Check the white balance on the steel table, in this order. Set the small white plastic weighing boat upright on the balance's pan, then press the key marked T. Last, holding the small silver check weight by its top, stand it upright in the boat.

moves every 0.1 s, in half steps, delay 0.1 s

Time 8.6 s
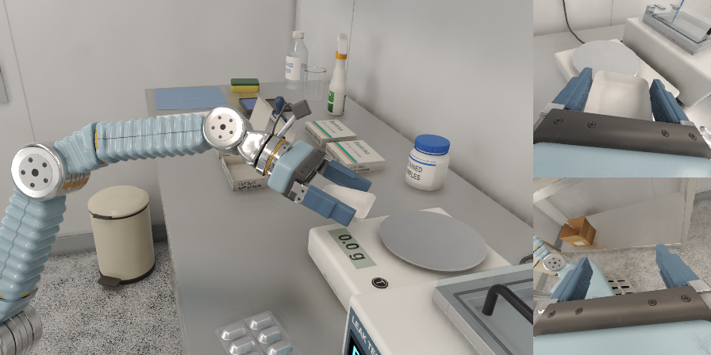C527 R391608259565550557552526418094e305590289 L541586400588531464462499407083e415591427

L560496496502480499500
L546496497502484499500
L530496499500490497500
L514496499
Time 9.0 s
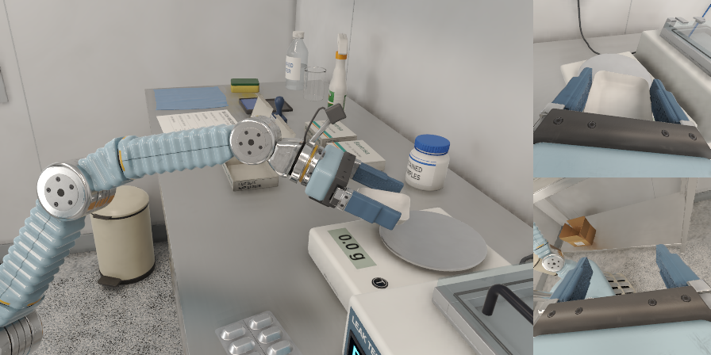C527 R391608259565550557552526418094e305590289 L551586399591531474473500404083e423595422

hold
hold
hold
L516502498
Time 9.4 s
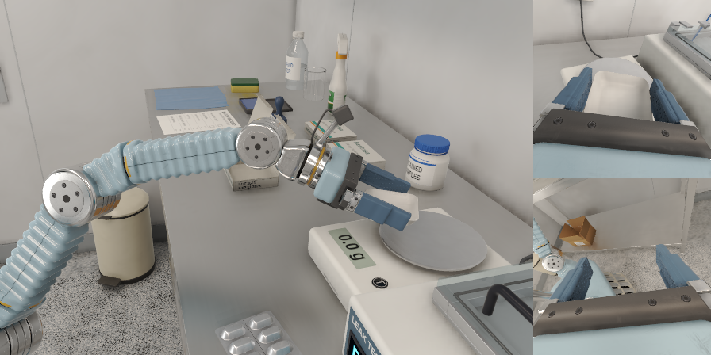C527 R391608259565550557552526418094e305590289 L553586399592531476474500403083e425596420

L536508494
L553514489
L554516488500498500500
L541518491
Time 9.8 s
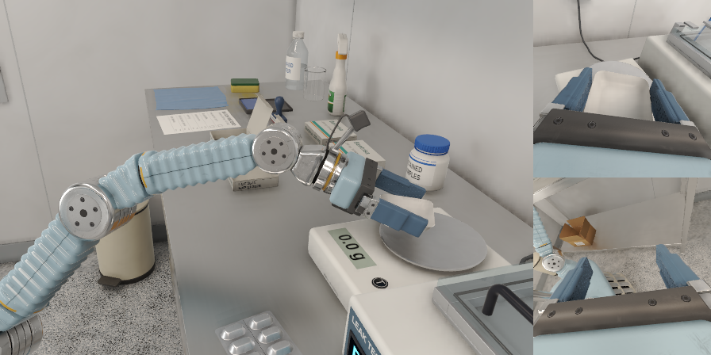C527 R391608259565550557552526418094e305590289 L561588397592531476474500403083e432600417

L529522495
L516520498
L506518498
L502510499
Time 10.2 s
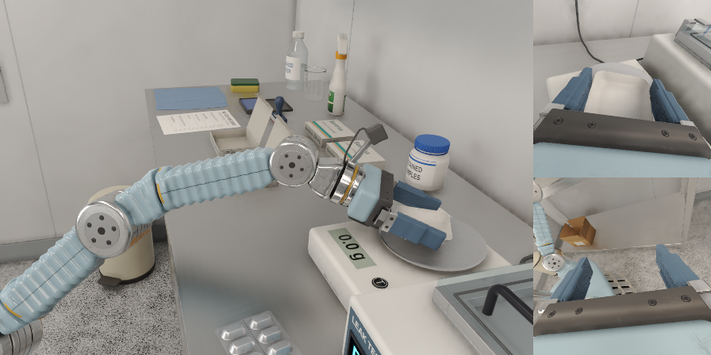C527 R391608259565550557552526418094e305590289 L566593396592531476475500403083e439606414

hold
hold
hold
L498498501500500500511
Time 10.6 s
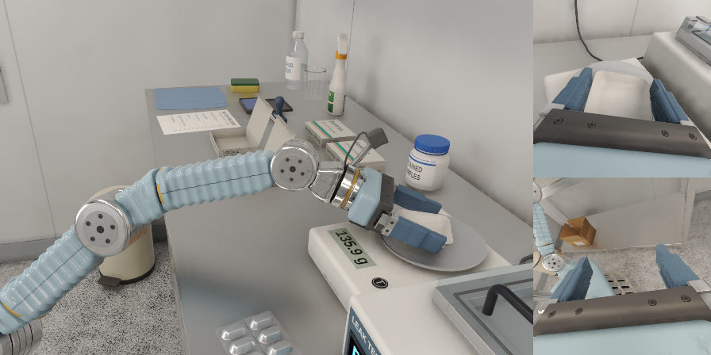C527 R391608259565550557552526418094e305590289 L566594396592531476475500403083e438606415

hold
hold
hold
L494486499
